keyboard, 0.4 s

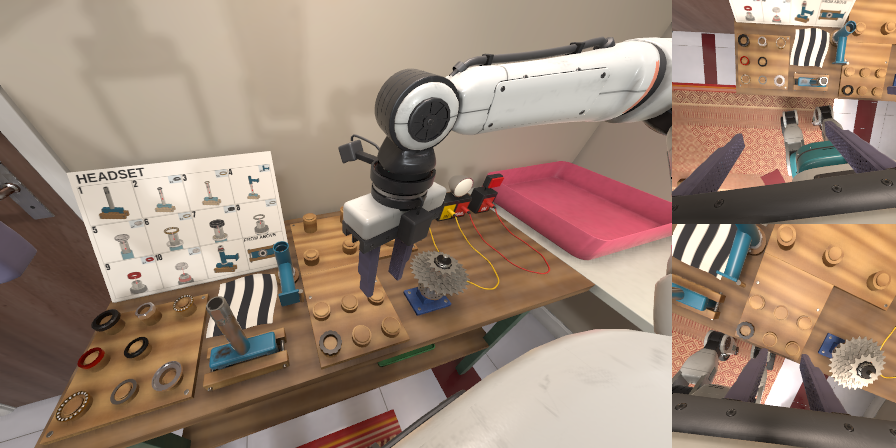R 76 312 233, 1 100 1, 85 -2 52, 52. L -244 90 52, 0 100 0, 89 0 46, 128. Base. Camera 475, 0 64 77, 100 0 0

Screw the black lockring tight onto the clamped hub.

R> a68 f35 s35 q12
